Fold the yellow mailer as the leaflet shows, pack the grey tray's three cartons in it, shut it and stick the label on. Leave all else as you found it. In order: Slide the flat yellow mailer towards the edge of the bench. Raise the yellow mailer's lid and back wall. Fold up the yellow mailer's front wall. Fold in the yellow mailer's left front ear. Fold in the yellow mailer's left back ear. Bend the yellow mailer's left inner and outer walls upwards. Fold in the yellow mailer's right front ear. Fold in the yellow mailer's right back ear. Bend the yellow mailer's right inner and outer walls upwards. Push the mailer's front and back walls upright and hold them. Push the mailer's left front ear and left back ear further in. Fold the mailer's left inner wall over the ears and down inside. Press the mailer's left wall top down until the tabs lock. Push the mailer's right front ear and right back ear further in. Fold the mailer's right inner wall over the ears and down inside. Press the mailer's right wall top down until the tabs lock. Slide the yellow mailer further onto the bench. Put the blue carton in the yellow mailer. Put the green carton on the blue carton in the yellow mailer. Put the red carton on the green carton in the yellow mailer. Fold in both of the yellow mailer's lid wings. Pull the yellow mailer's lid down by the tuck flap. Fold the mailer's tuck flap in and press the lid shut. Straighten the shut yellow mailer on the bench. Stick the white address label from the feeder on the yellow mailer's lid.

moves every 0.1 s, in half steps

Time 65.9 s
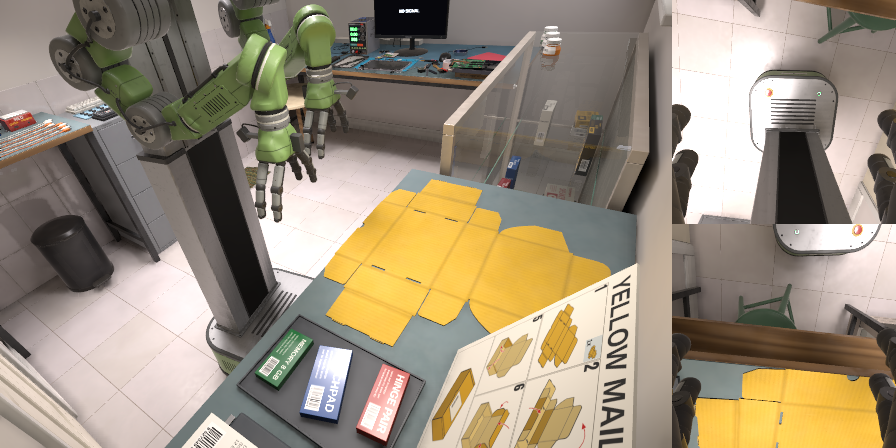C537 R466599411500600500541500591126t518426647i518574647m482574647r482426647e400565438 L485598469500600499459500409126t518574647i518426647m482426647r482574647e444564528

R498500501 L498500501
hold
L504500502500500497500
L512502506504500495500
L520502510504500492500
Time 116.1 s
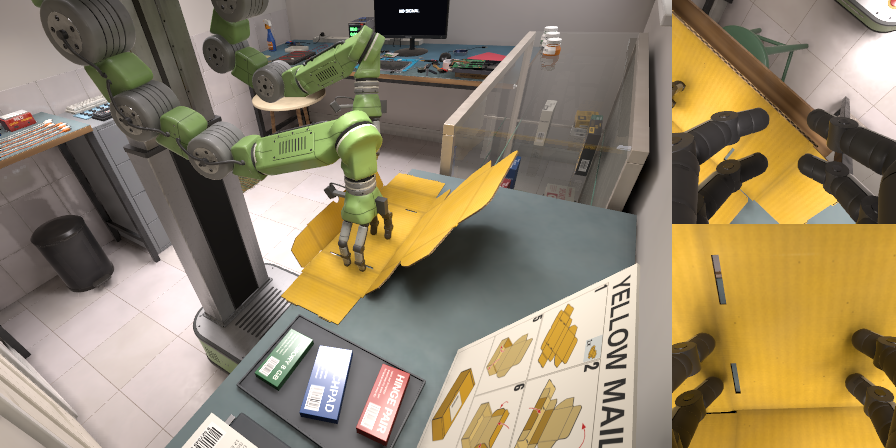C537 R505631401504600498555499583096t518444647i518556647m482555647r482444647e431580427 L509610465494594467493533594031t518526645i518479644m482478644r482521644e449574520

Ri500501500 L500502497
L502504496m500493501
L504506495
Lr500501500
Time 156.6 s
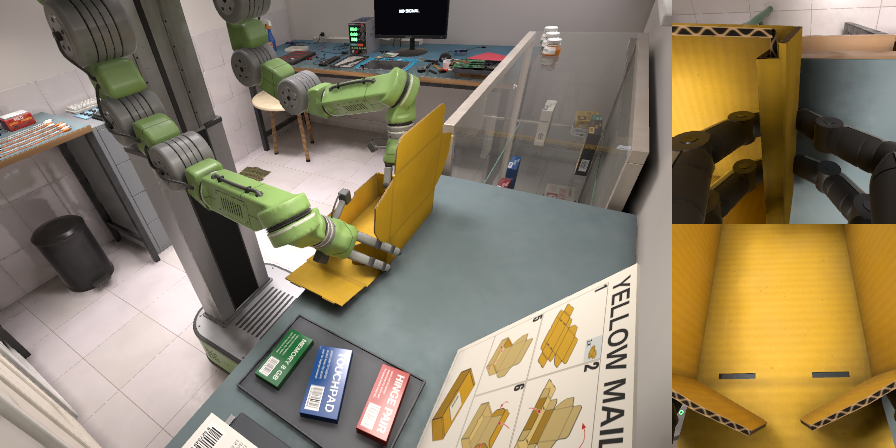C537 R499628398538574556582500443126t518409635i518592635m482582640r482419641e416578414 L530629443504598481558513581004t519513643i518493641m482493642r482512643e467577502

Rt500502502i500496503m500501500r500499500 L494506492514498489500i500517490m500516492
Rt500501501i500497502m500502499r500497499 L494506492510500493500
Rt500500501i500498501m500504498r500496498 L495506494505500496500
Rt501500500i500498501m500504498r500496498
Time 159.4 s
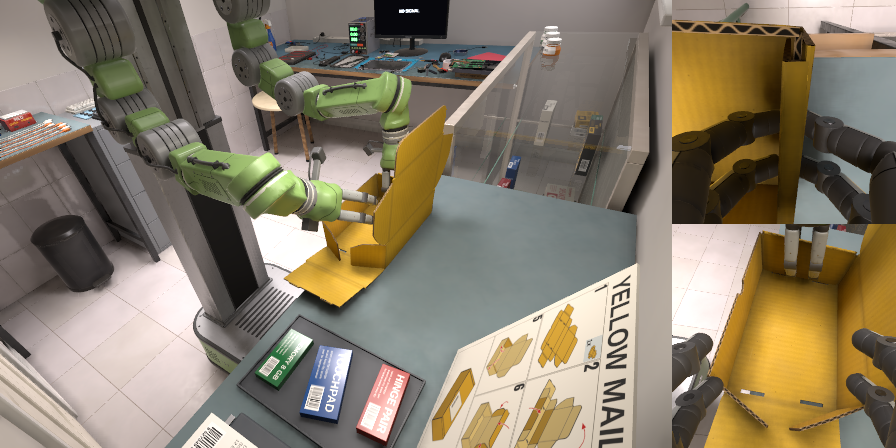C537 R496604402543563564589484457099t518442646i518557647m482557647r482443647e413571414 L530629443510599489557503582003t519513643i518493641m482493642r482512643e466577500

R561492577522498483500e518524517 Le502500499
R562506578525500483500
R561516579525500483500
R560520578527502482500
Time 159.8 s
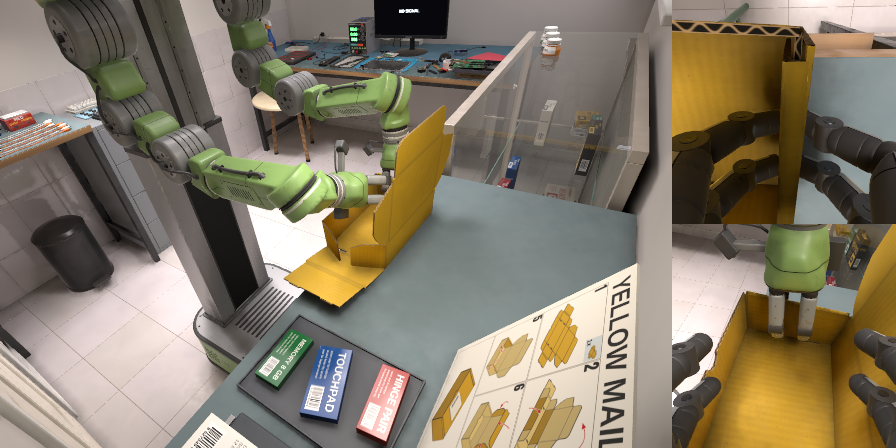C537 R510605420548546575587482455100t518442646i518558647m482558647r482442647e417576418 L530629443510599490557503582003t519513643i518493641m482493642r482512643e466577500

R560524578523502485500
R560522578516502491500
R561520579508502494500
R559520581
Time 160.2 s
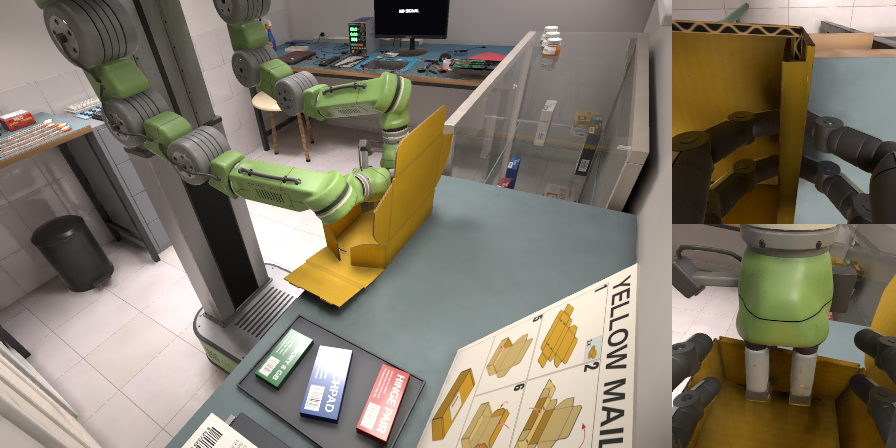C537 R523610437551534579586481453100t518442646i518558647m482558647r482442647e422579422 L530629443510599489557503582003t519513643i518493641m482493642r482512643e466577500

R547520565
R523524533
R506528508
R499528498
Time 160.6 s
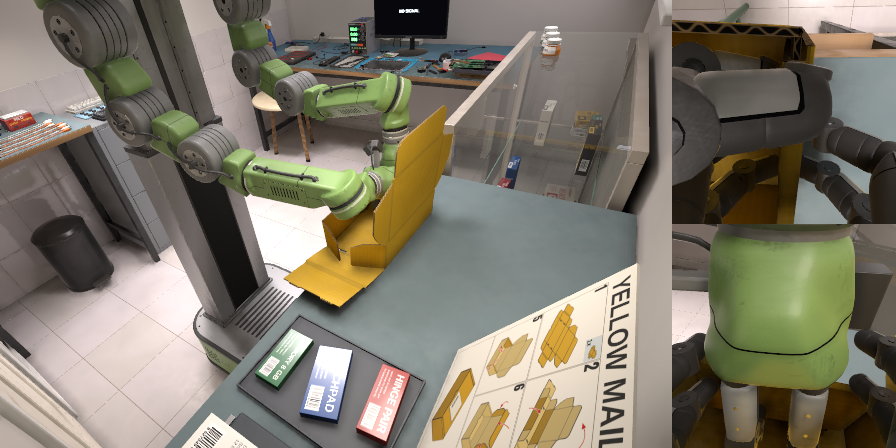C537 R528614443552534579586480453100t518442646i518558647m482558646r482440646e426579424 L530629443510599489557503582003t519513643i518493641m482493642r482512643e466577500

R497532500
R498540501
R497544502r500503501
R496542501r500504501
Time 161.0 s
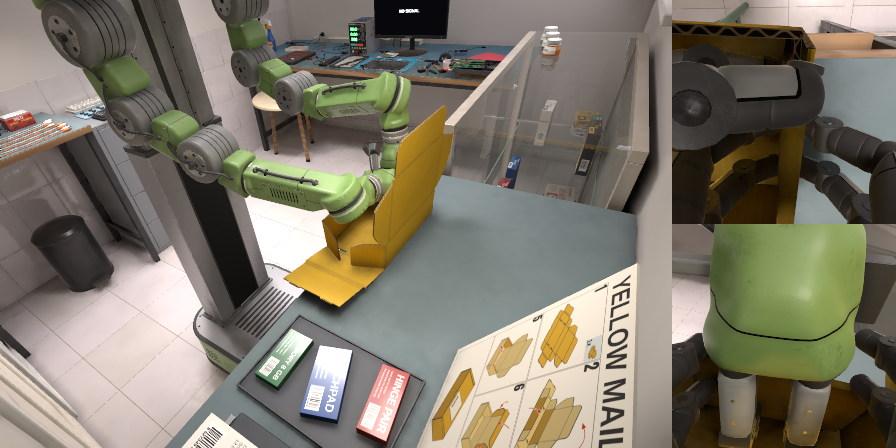C537 R528615443553533578585475453100t518442646i518558647m482559646r482439646e427580424 L530629443511599489557503582004t519513643i518493641m482492642r482512643e466577500

Rr500505501
Rm500499501r500506501
hold
Rm500499502r500507502
hold
Rt499499501m500498502r500507502
Rr500508502
R498530501r500508501
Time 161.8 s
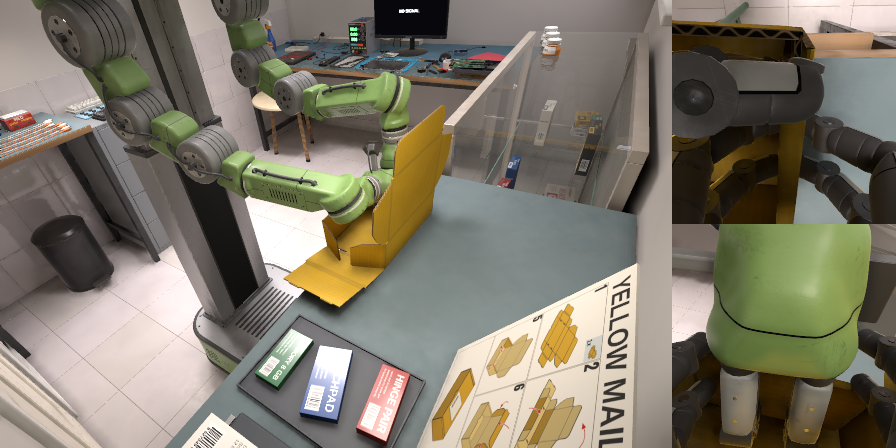C537 R528615443553533578585474454099t519443647i518558647m482559647r482440647e426580424 L530629443511599489557503582004t519513643i518493641m482492642r482512643e466577500

R498514501r500506501
R500496503t500504500i500493501m500493501r500508501
R501480502507504512500t500508500i500487501m500486501r500513501
R488470484t500511500i500484501m500483501r500516501
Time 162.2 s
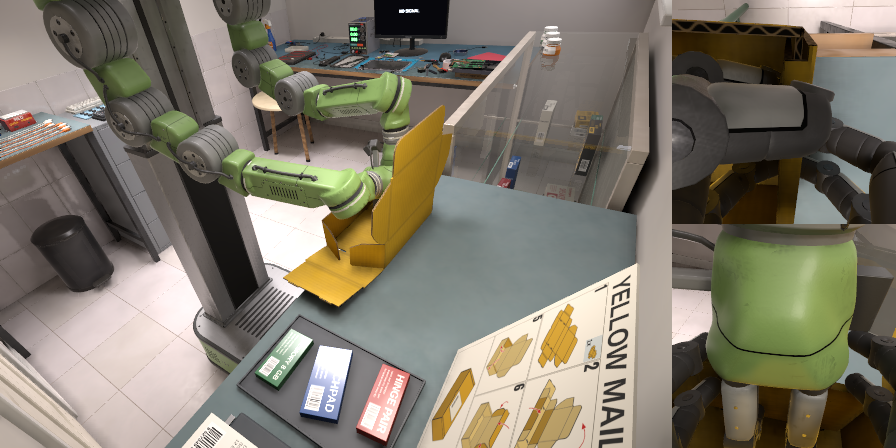C537 R528613443552535578585479452086t518448647i518550648m482551648r482446647e426580425 L530629443510599490557503582003t519513642i518493641m482492642r482512643e466577500

R460470450t500496499i500506499m500503499r500499500
R435476421500502503500i500511499 L496504498t500492496i500510495m500509496r500486493
R426478410495500506500 L497500500502500499500t500499500i500501500m500501500r500499500
R428476409487500510500 L498496501504502499500t500501500i500499500m500499500r500501500
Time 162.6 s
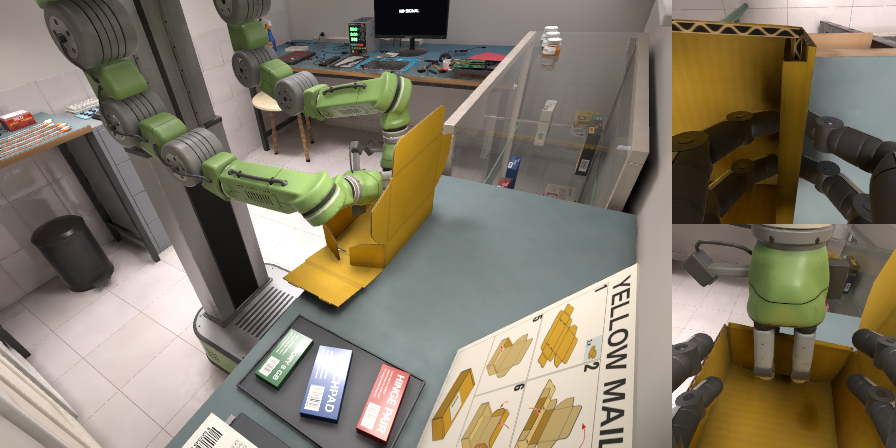C537 R516607427552538576585480452099t518442646i518557647m482557647r482443647e419579421 L530629443510599490557502582006t519513643i518492641m482491643r482513643e466577500

R429474411479500516500 L500492503504502499500t500502500i500499500r500501500
R429478411474500522500t500511500i500496500m500494500r500504500 L501490504503502498500t500502500i500499500m500499500r500501500
R429484411472504526500t500516500i500490500m500489500r500510500 Lt500502500i500498500m500498500r500502500
R432496408472508529500i500489500m500487500r500511500 L498482504t500503500i500497500m500497500r500503500
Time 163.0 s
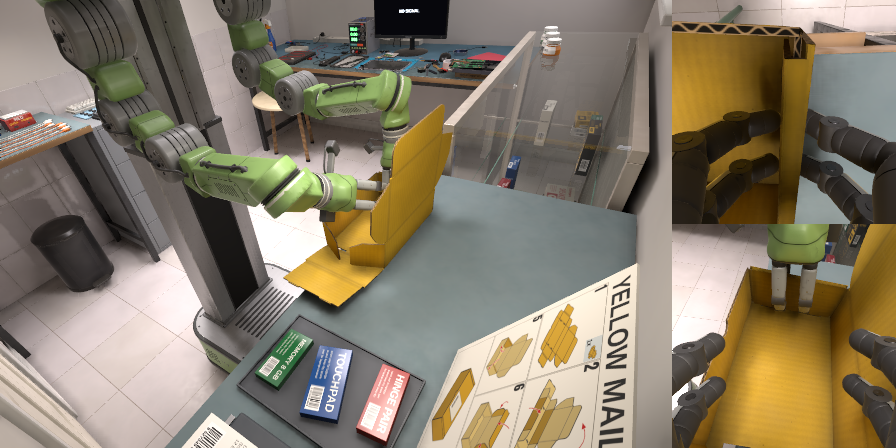C537 R501604407546559566587485453082t518454646i518552647m482550646r482448647e414574417 L530627443511599492559500581010t519516643i518489642m482489643r482515643e466576499

R437508407473514533500t500506500i500489500m500488500r500511500 L498454501t500501500
R440514405474516535500i500489500m500495500r500511500 L500430500t500502501i500495501m500494501r500503501
R441516404475518537500t500501500i500495500m500495500r500505500 L500422500t500504502i500492503m500491503r500505502
R450530418477516533500t500504500i500495500m500496500r500505500 L488432491494500492500t500507503i500489504m500489503r500507503
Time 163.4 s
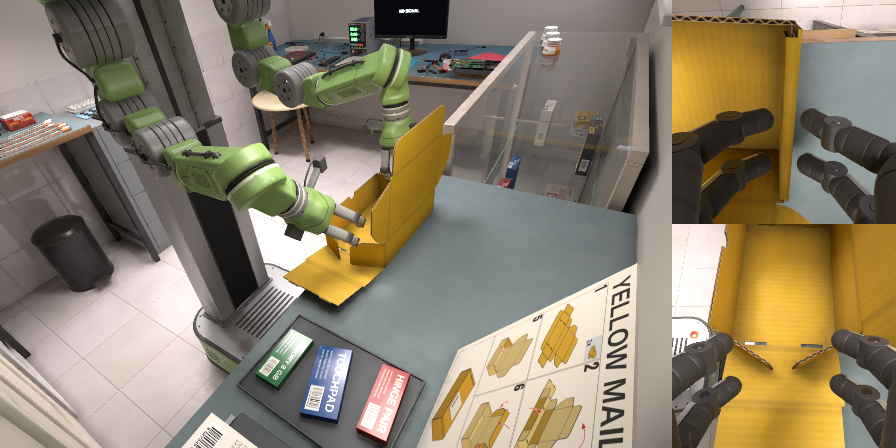C537 R489608387536579549583497444068t518458646i518542647m482542646r482459647e413569412 L530613443512599492558500581020t519520644i518483643m482482644r482519645e467571499

R468560449483510523500t500502500i500489499m500488499r500511499 L469454466479500473500t500507502i500490503m500491502r500507502
R484578479490506513500i500498500m500499500r500502500e505512496 L457482447482500476500i500493502m500494501r500505501e456536506
R497570502t500506499i500493499m500493499r500507499 L461508436504500505500
R504548509t500502500i500504500m500503500r500496500 L475534438521500527500t500501501i500498501m500498501
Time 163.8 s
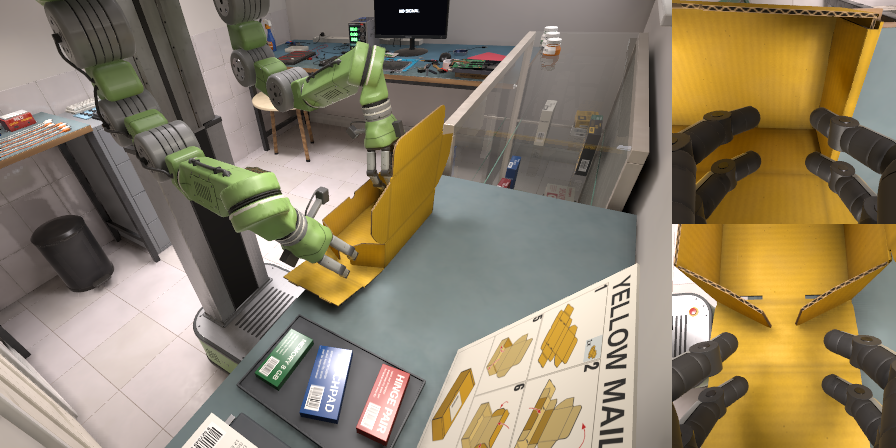C537 R486622383531584544581500441057t518462646i518535646m482535646r482465646e413571411 L523611431518598488558500581034t519525646i518475646m482475646r482525646e462573497

R506524505i500503500 L492560456520500530500r500501501
R504506502498500501500m500504501 L499574476514500522500r500501500
Rt500499500 L501574492507500512500
L499562498502500506500
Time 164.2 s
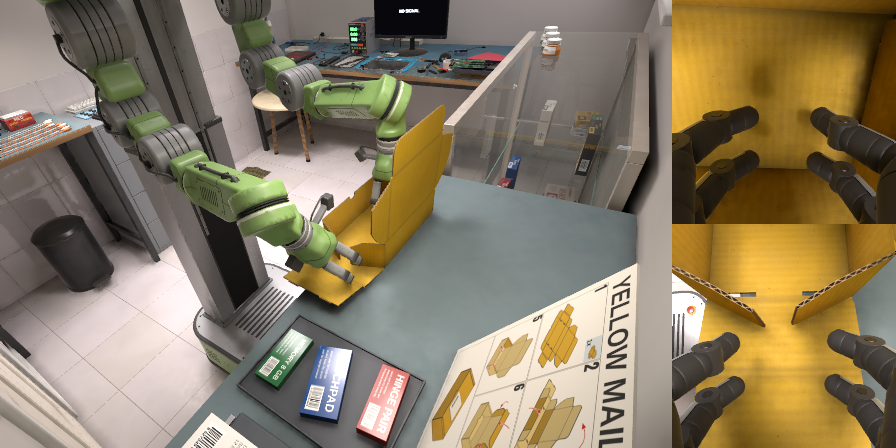C537 R487624383531585543581501441061t518462646i518539646m482539647r482461646e413572412 L522626426503600498558500581035t519526647i518474647m482474647r482526646e470569487

L498544504501500502500
L500532503
L500530503
R507502510 L501526502
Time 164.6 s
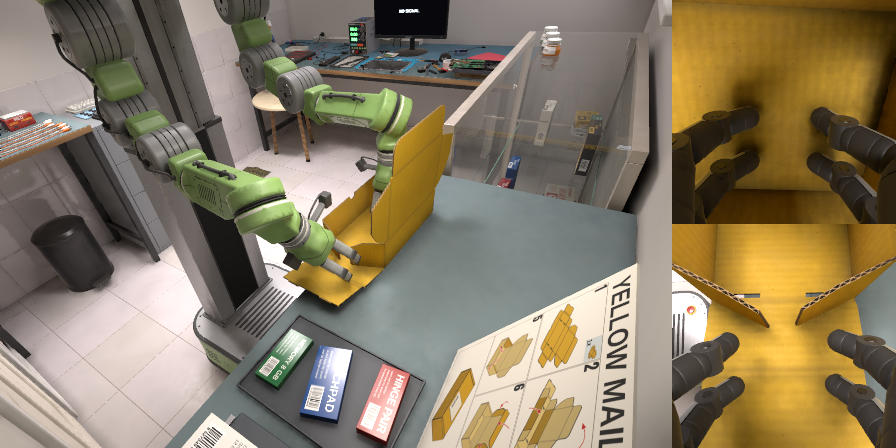C537 R487623384531585543581500441062t518461646i518539646m482539647r482461646e413572412 L522631426503600498558499581035t519526646i518475646m482474647r482526646e470571486

R523504530 L500526503i500499501
R535506546 Lt499500500
R542506551
R539504548t500495500i500505500m500505500r500495500 Li500498502
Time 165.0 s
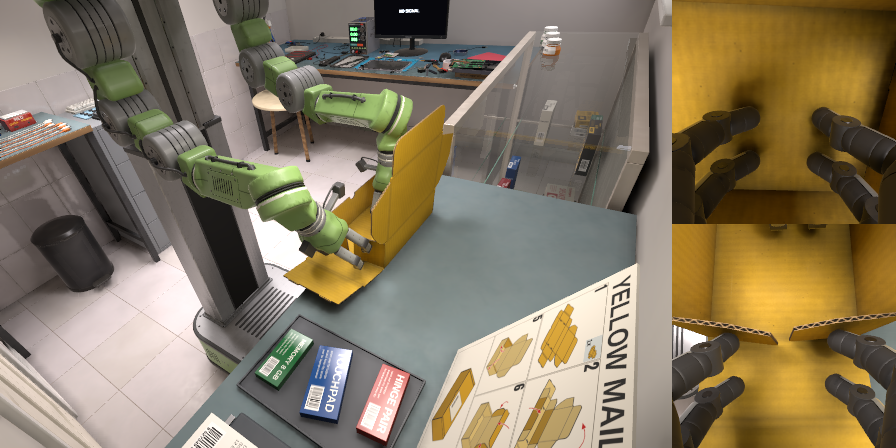C537 R493624393531585543581500441061t518461646i518539646m482539647r482461646e415573415 L522631426503600499559499581035t519527646i518475645m482474646r482526646e471570485

R533502543t500487500i500513500m500510500r500489500 Lt499500500
R528502539t500479500i500521500m500515500r500484500 Lt499496500i500504500m500506499r500494499
R528502537t500478499i500521499m500513500r500487500 Lt500492498i500510498m500512497r500488497
R528500537t500482498i500517498 Lt500488497i500515496m500517495r500484495
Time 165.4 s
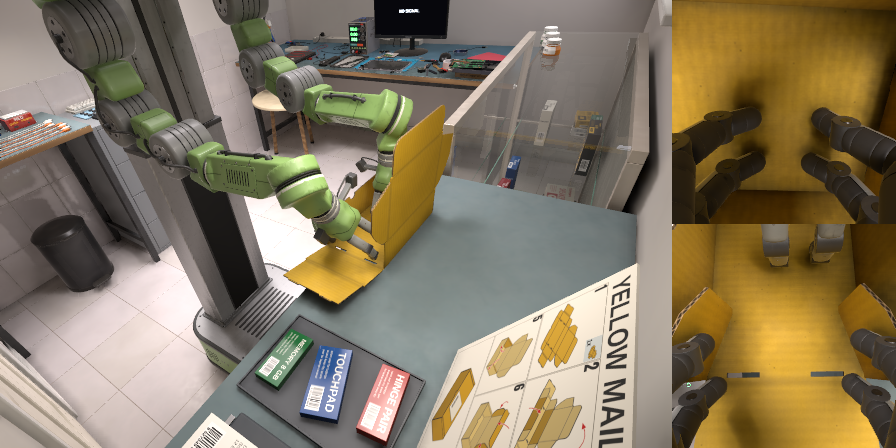C537 R499625401531585543581500441101t518441646i518557647m482554647r482446647e417573418 L522632426503600499558499581031t519525645i518479644m482481645r482519645e471570485

R528500537i500512498 Lt500490498i500513497m500511497r500489497
R523500530t501495499i500508498 Lt499494500i500504500m500501500r500499500
R512500516t501497499i500506498r500499500 Lt499505503i500487504m500486504r500514504
Rt501497499i500506498 Lt499507504m500485504
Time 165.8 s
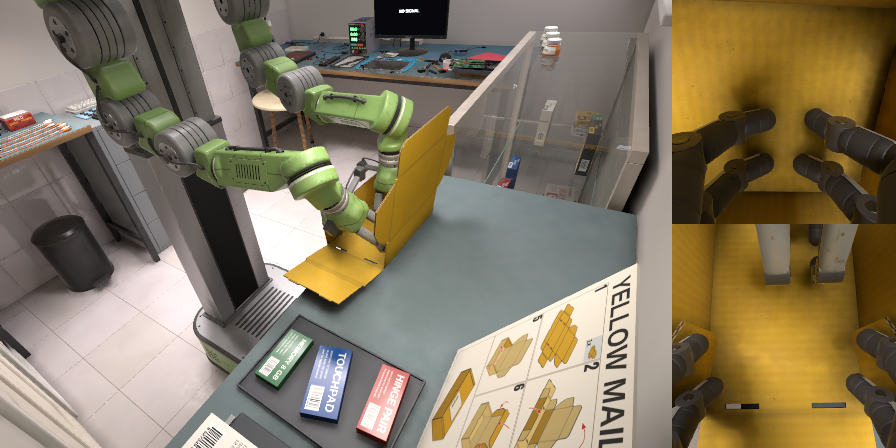C537 R503625406531585543581500441104t518440646i518559647m482556647r482444647e419573420 L523632426504600500559498581021t519522644i518485643m482483644r482518645e471570485

R504500502t501497499i500505498 Lt499507504i500486504
R492498486t500503501i500498500m500496500r500504500 Lt499507503i500487503m500491502r500506501
R469496453t500510502i500489502m500489501r500512501 Lt499506503i500487503m500492502
R447492427497496500500t500516501i500481501m500482500r500518500 Lt499507503i500487504
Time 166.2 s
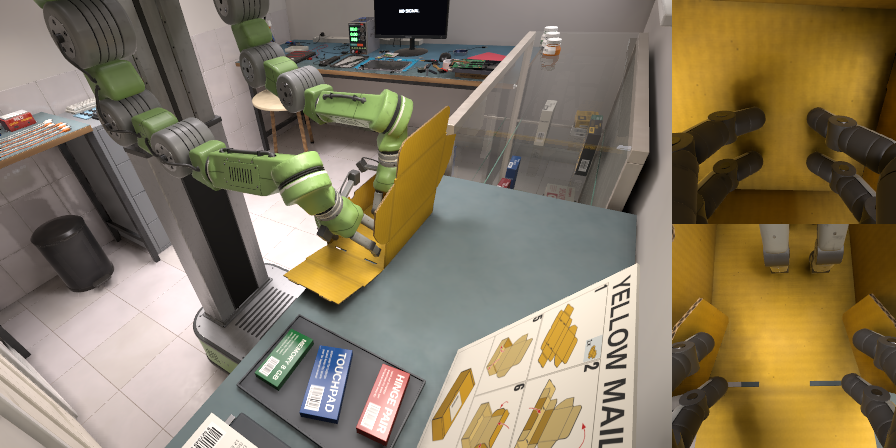C537 R498624400531585543581500441092t519446647i518554647m482550647r482451647e418573419 L523631426503600499558499581028t519523646i518478645m482476646r482526646e471570485

R439488421495490496500t500512500i500485501m500488500r500512500 Li500487504m500493502
R442478428486476491500t500503500i500494500m500498500r500502500 Lt499509503i500487503m500493501
R449464443469452483500t500490500i500512499m500515500r500485500 Lt499510503i500486503m500493501
R454454457459434479500 Li500485503
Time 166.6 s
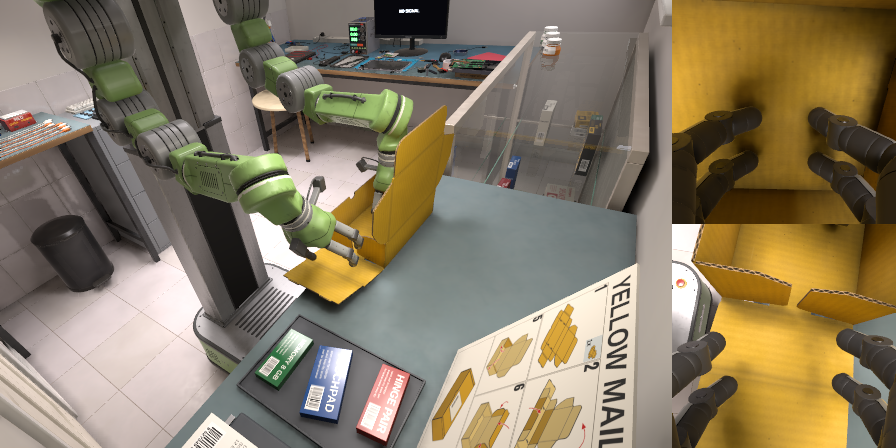C537 R486618385530588537592484465084t519448647i518549648m482549648r482451647e413572415 L522631426503600499558499581032t519524646i518476645m482472646r482527646e471570485

R455460464456428478500m500511499 Lm500495501
R460472470455426484500t500508499i500492499m500492499r500509499 Lt498510502i500486503
R470486480457424493500t500516500m500490500r500510500 Lm500498501
R479498486457424500500t500515500i500488500m500489500r500511500 Lt498511503i500486504
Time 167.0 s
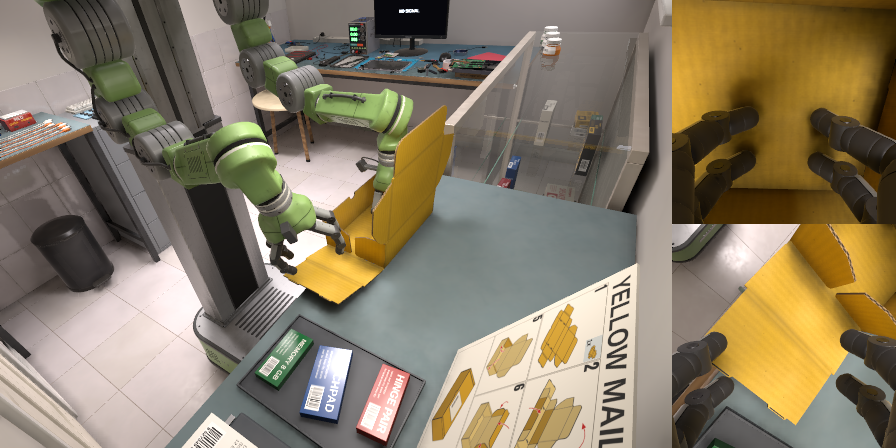C537 R478613379523595522593472525074t519456647i518546646m482546647r482454647e410573417 L522631426503600499558499581036t518526646i518474646m482471647r482527646e471570485

R480506487457424503500i500489500m500489500r500510500 Lm500499501
R479510489456424501500t500502500i500488501m500489500r500512500 Lm500500501
R477510490456424501500t500501500i500495500m500495500 Lt499507502m500501501
R481508492464438502500t500504500i500495500m500495500r500505500
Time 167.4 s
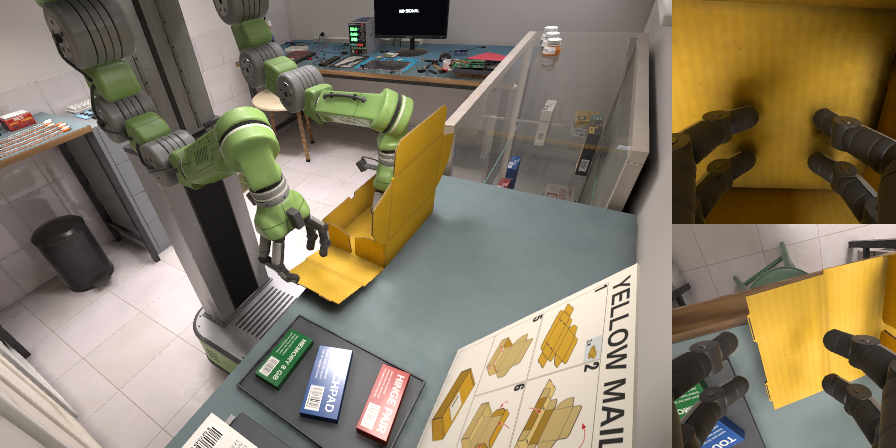C537 R473615376516599501564489576059t519460647i518536647m482537647r482465647e409579421 L522631426503600499558499581038t518528647i518474647m482471647r482527646e471570485

R491504494481468502500m500496500r500503500 Lt500506501i500486503m500502500
Rt500505500 Lm500502500
Rt500503499i500495499m500495499r500505499 Lt500505501m500503500
Rt500509498i500486497m500487497r500513497
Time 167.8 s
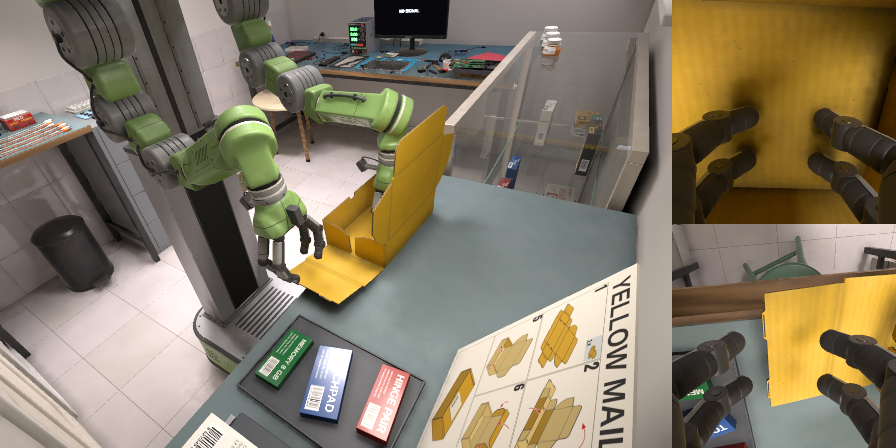C537 R472615375515599497558493581050t519466646i518532646m482532647r482469647e408582423 L522631426503600498559500581038t518528647i518474646m482471648r482527646e471570485

Rt500501500i500499500m500500499r500499500 Lm500504499
Ri500503501m500503501 Lt500504501
R504502499m500507501r500493501 Lm500504499
Lt500503501m500501500
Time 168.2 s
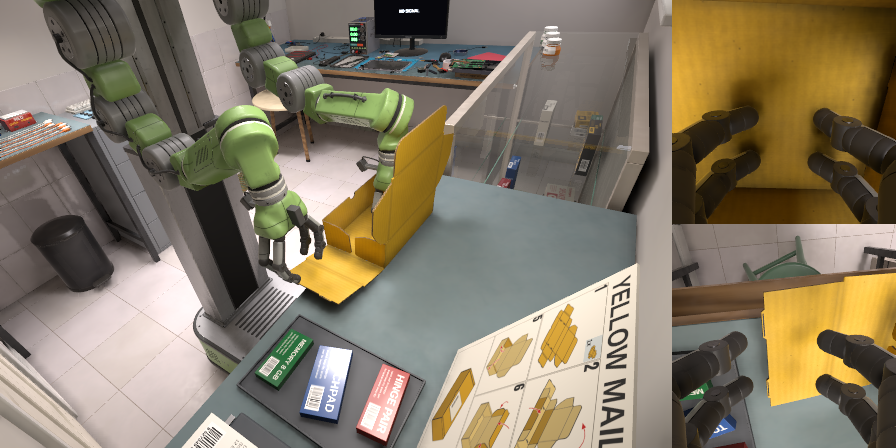C537 R472615375515599497558493581049t519467647i518532647m482532647r482467647e408582423 L523631426503600498559500581038t518528647i518474646m482475647r482527646e471570485

Ri500502500 Lm500499500
R502502499 Li500486503
Lt500503501
R500502500502500499500 Li500486503
R479504509514494479500 Lt500502501
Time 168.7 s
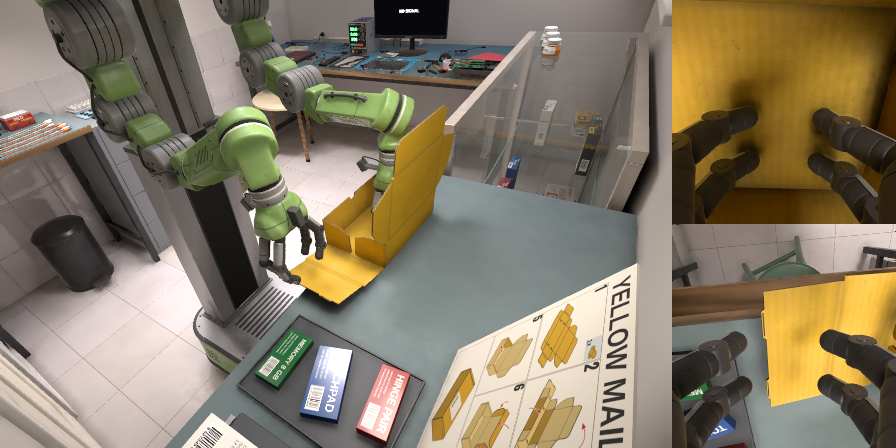C537 R472616376517598499557490581051t519467647i518533647m482533646r482467646e408582422 L523631426502600498559500581038t518527647i518474646m482474647r482527646e471570485

R454506515530486454500
R438508517540484437500
R438512517543484434500
R453534508531488451500 Lt501502501
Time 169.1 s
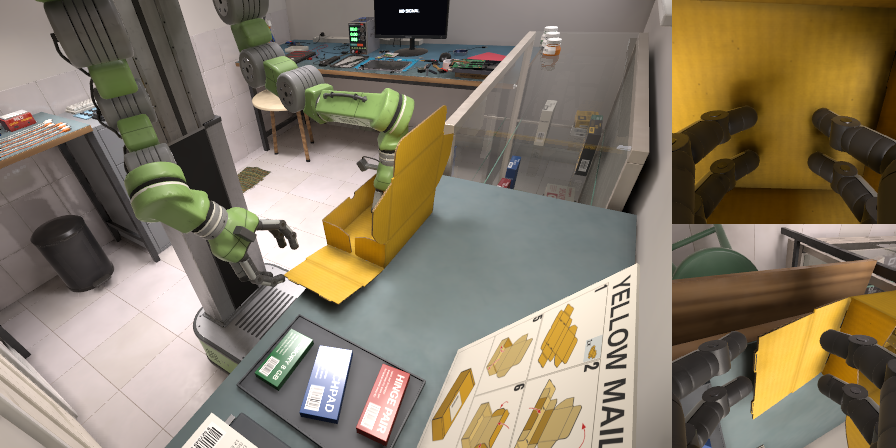C537 R460617380555579528535448578051t519467647i518533647m482533646r482467646e392588427 L523631426503600498559500581038t518527647i518473646m482474647r482527646e472570485

R472558499515494476500
R497562510505498494500
R519548528502500499500
R533532543 Lt501501500
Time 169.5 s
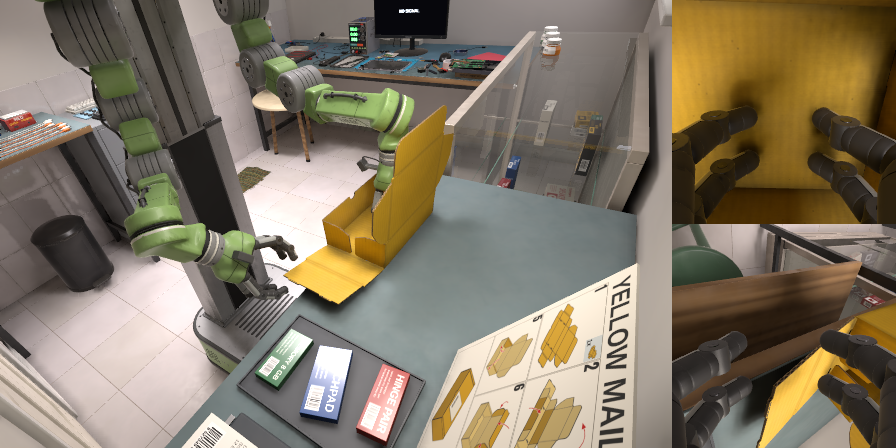C537 R461629384560574532530442576051t519467647i518533647m482533646r482467646e389592430 L523631426503600498559500581038t518527647i518473646m482474647r482527646e471570485

R538516549
R534482544495502506500
R527444532490506513500 Lt500500501
R527424529486508518500 Li500487504
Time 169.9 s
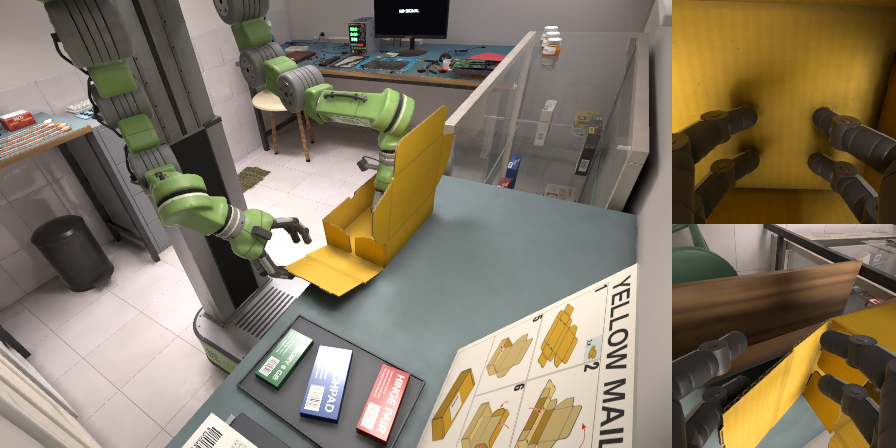C537 R467622392556579526536449578051t519467647i518533647m482533646r482467646e388592435 L523631426502600498559500581038t519527647i518473646m482474647r482527646e471570485

R531424534484508522500
R537432542483510523500
R544440547481510525500
R549450554481508525500 Lt499500500
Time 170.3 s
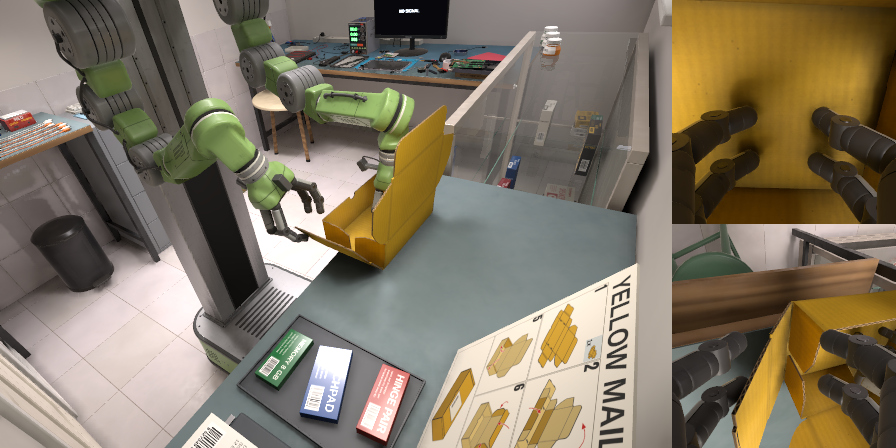C537 R475609401542590511549467581051t519467647i518533647m482533646r482466647e393586435 L523631426502600498559500581037t519527647i518473647m482474647r482527646e471570485

R551460560484508525500 Li500488503
R554472564484508525500
R554484564483506523500e559474508 Lt499499500
R538492544488504514500r500502500e543486507
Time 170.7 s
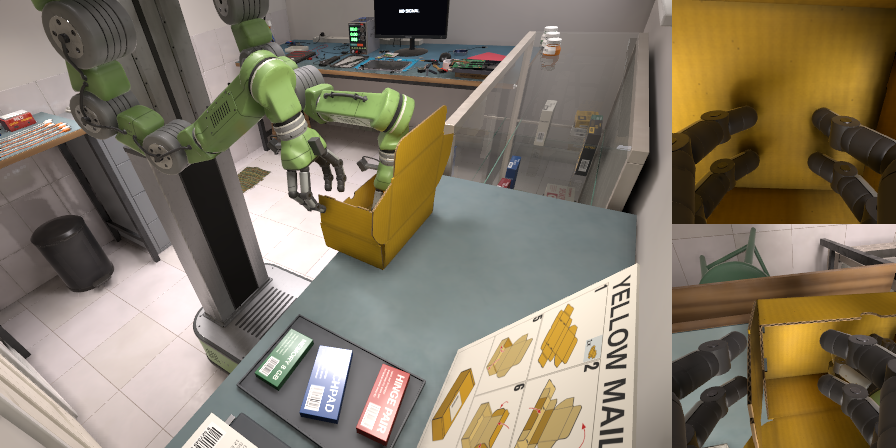C537 R485603414526597497557487581051t519467647i518533647m482533646r482465647e404580436 L523631426502600498559500581037t518527647i518473646m482474647r482527646e471570485

R515496516
R481488475507498492500
R453476435517494482500r500503500
R446484410527494477500
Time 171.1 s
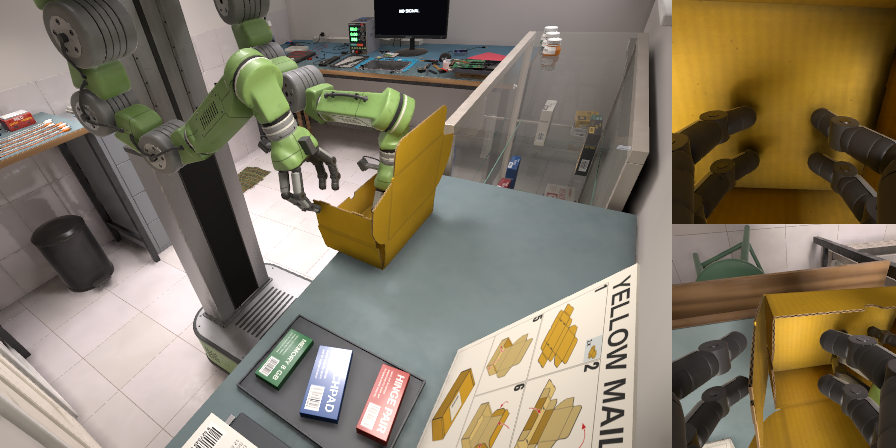C537 R480600406533594505554477581051t519467647i518533647m482533646r482467647e402579435 L523631426502600498559501581037t518526647i518473647m482474647r482527646e472570485

R455500398537498472500t500502500i500498500m500499500r500503500 Li500490504
R464516394544500472500t500508500i500493500m500493500r500507500
R470524392545502473500t500512500i500488500m500488500r500511500
R472528391545502473500t500505500i500495500m500495500r500502500 Lt500499500
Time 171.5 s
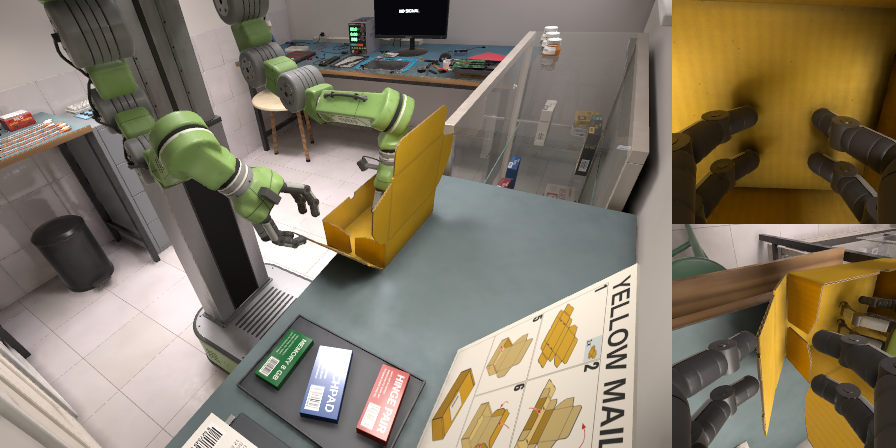C537 R473603385551580533546443568034t519476647i518526647m482526646r482474647e398579424 L523631426502600498559501581037t518527647i518473647m482474647r482527646e471570485

R473528395544502472500t500509497i500486496m500487497r500515496e501496416 Li500489503
R481518429530502480500t500503500i500497500m500498500r500504500e498498438
R493508470t500506498i500492498m500493498r500508498e499500476
Rt500514495i500482493m500482493r500518493e499500498 Lt500498500
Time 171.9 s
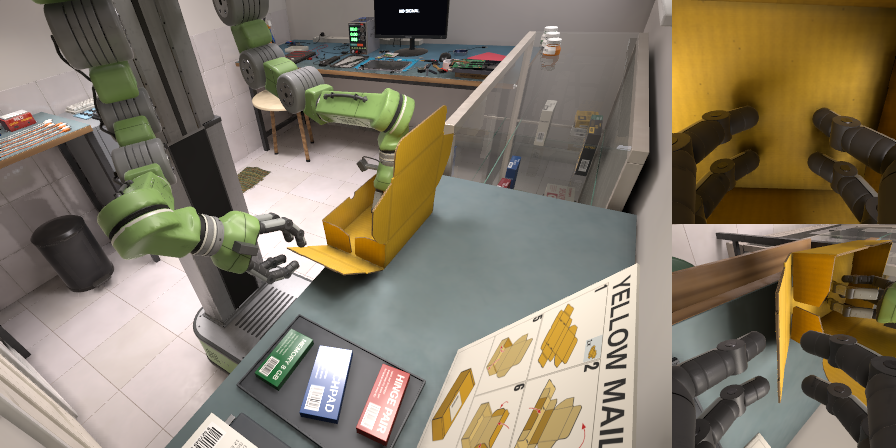C537 R469606373560566546538426556021t519481645i518518645m482519645r482482645e399578412 L523631426502600498559500581037t518527647i518474646m482474647r482527646e471571486

Rt500499501i500502501m500500501r500498501
R502500503500500500500m500505503
R503500500
R498510497502502499500t500495501i500507502m500507502r500493502 Lt500498500
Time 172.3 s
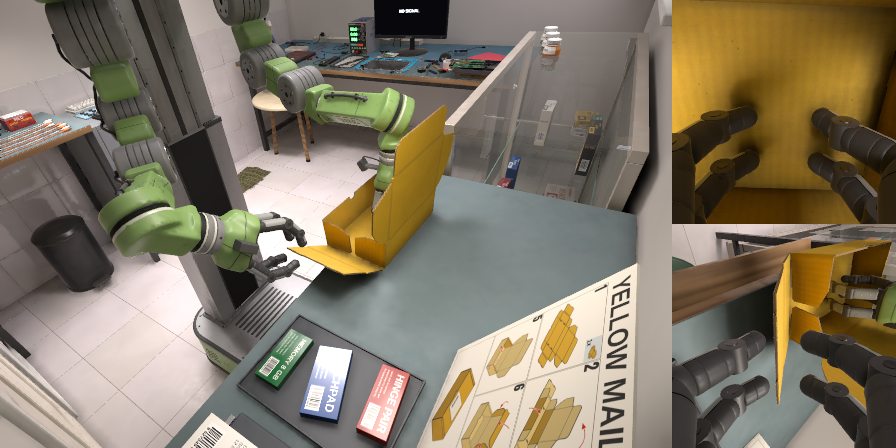C537 R470605373560566546538426556025t519480647i518520646m482520647r482480646e398578412 L523631426502600498559500581037t518527647i518473647m482474647r482527646e471570485

R490534493506502495500m500503500
R484554489510502493500r500498500
R484560489513502490500 Li500490503
R492558499511502491500
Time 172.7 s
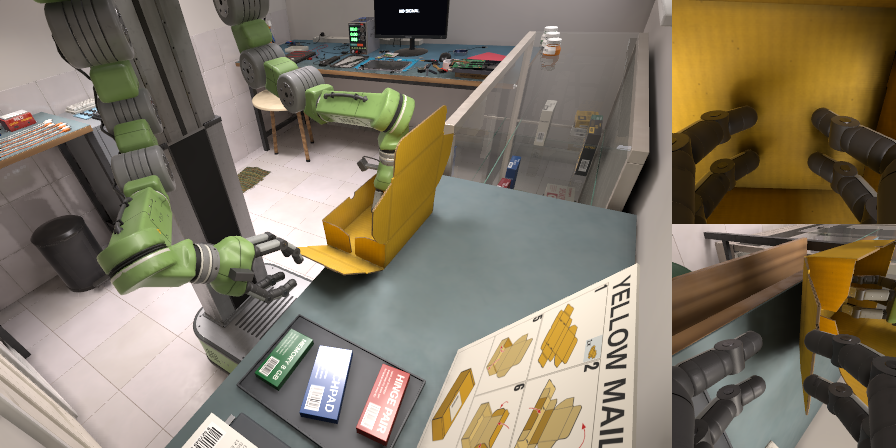C537 R467616371564558550534420549029t519478647i518523647m482522646r482478647e397581411 L523631426502600498559500581037t518527647i518473647m482474647r482527646e471571485

R509550518
R530524533494500505500t500496500i500504500m500505500r500496500
R544482534478496517500t500490500i500510500m500510500r500490500 Lt501497500
R552450531465494527500t500490500i500511500m500510500r500490500
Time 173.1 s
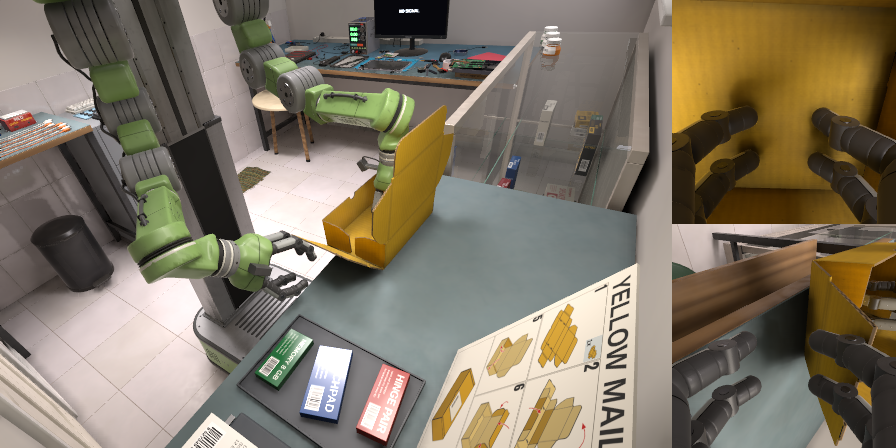C537 R473618377559567545539427557041t519471647i518528647m482528646r482472647e398584415 L523631426502600498559500581037t519527647i518473646m482474647r482527646e471570485

R559444531460490530500
R564452534463490531500i500506499
R567460542463494531500
R565470549463498531500 Lt500498500
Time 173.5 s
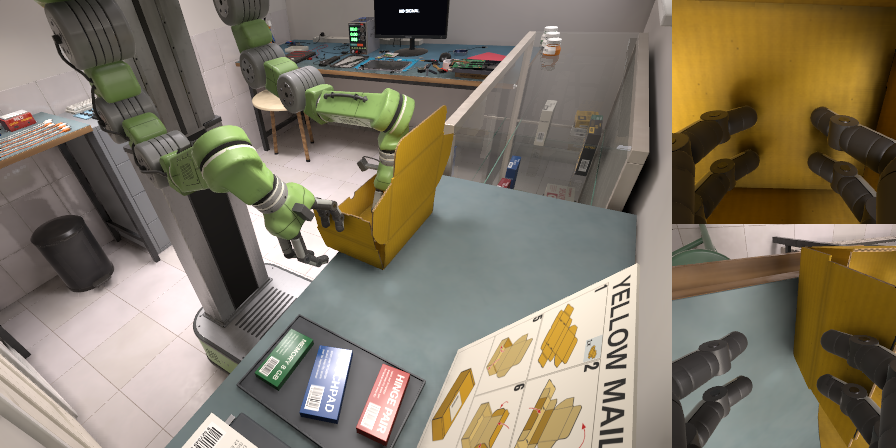C537 R485609384539588526549456576051t519467647i518534646m482533646r482467647e407578418 L523631426502600498559500581037t519526647i518473646m482474647r482527646e471570485

R560478555467502530500i500502500 Li500491504
R553490555475506527500
R544506554480506520500
R538522549482504516500i500501501 Lt499498499
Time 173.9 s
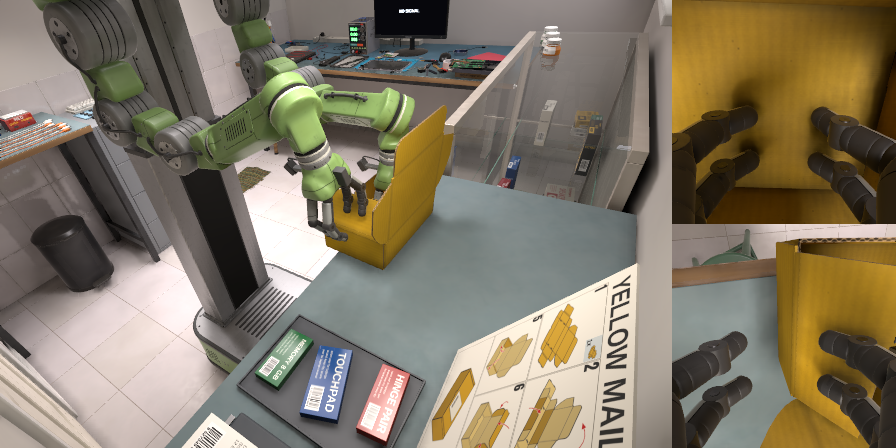C537 R495608395523597507557481580048t519467647i518531645m482533646r482467647e417574424 L523631426502600498559500581036t519526647i518474647m482474647r482527646e471570485

R533538543484502515500 Li500491503
R527548535484502512500t500502500i500501501m500498500r500502500
R518546524489502509500t500506499i500495500m500492499r500509499
R508540514494502505500t500512497i500486497m500484496r500517496 Li500489503
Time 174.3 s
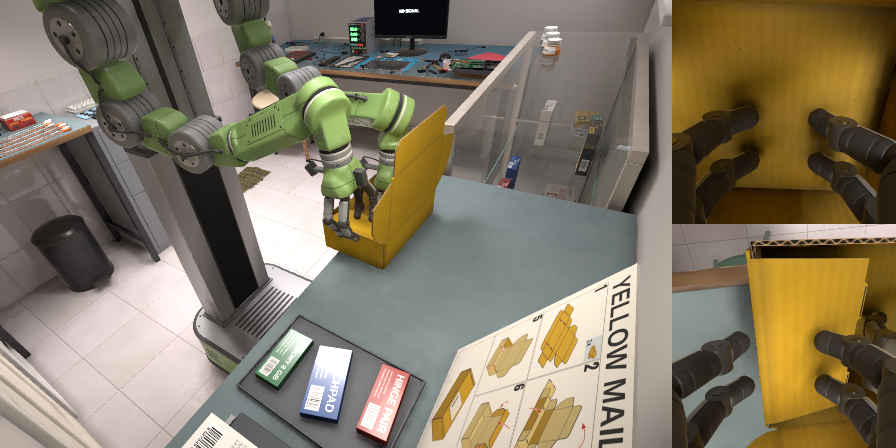C537 R500616401515599497559493580041t519471646i518527645m482529646r482471646e421576429 L523631426502600497559501581034t518524646i518474646m482474647r482527646e471571485

R504536505495502504500t500519495i500475493m500474492r500527492
R501536502t500499501i500503501m500502501r500499501 Lt500501501
R500542503498500501500i500508503r500496502 Li500489504
R501544504t500496502m500513505r500495503 Lt500501501
